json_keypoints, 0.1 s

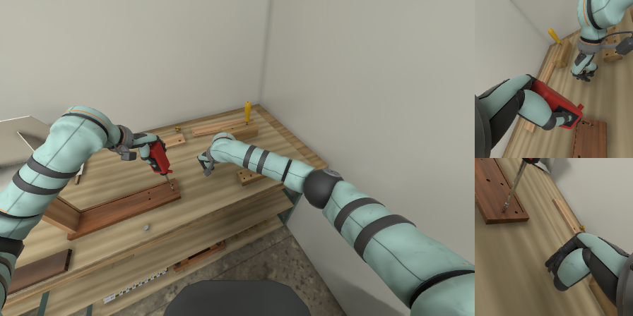R 538 123 73, 1 1 -100, 67 74 1, 0, tips 18 37 67, 15 41 105, 5 37 62. L 464 245 219, 1 -6 -100, -94 33 -3, 34, tips 19 -16 104, 14 -63 105, 2 -62 104. Base. Head 0 42. Camera 112 0 586, 69 0 -72, 0 -100 0
{"right": {"points": [537.2, 121.3, 193.2, 531.5, 115.4, 73.1, 544.9, 130.2, 73.4], "thumb": [17.5, 36.8, 67.5], "index": [14.9, 40.6, 104.8], "middle": [5.5, 36.7, 62.2]}, "left": {"points": [463.2, 252.0, 338.9, 438.6, 254.1, 218.4, 489.7, 236.4, 219.8], "thumb": [19.2, -15.8, 103.9], "index": [14.5, -63.2, 104.9], "middle": [2.2, -61.6, 103.8]}, "base": [0.0, 0.0, 0.000], "head": [-0.001, 0.732]}

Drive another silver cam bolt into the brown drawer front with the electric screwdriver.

{"right": {"points": [538.0, 121.8, 192.8, 532.2, 115.8, 72.6, 545.6, 130.7, 72.9], "thumb": [17.3, 37.6, 67.2], "index": [14.9, 40.5, 105.0]}, "left": {"points": [464.4, 252.2, 329.3, 445.4, 251.8, 209.2, 482.6, 238.4, 209.9], "thumb": [18.1, -59.7, 82.0], "index": [16.8, -32.0, 92.9], "middle": [3.5, -48.6, 99.6]}}
